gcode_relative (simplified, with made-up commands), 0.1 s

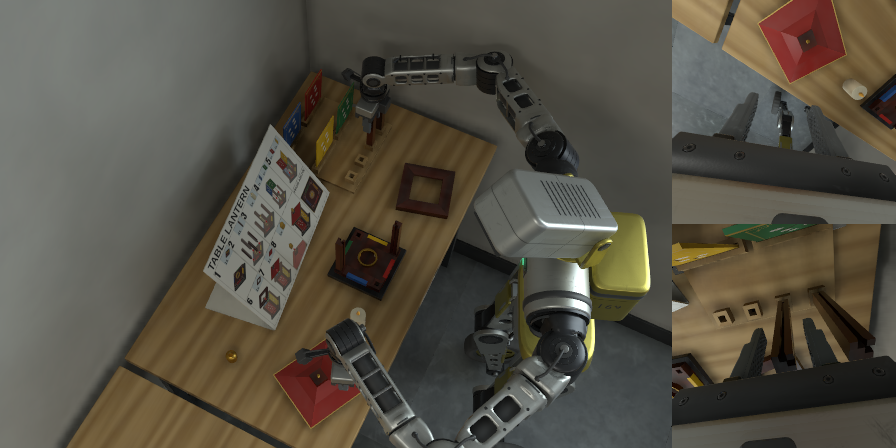R 447 -504 125, 0 0 -100, -36 -93 0, 45. L 450 220 238, 0 0 -100, 0 -100 0, 60. Base. Camera 404 699 1856, 5 -45 -89, -100 -10 -1

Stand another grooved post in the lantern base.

T1 G91 G1 X0.0 Y0.0 Z0.0 A0.0 B0.0 C0.0 S5.4
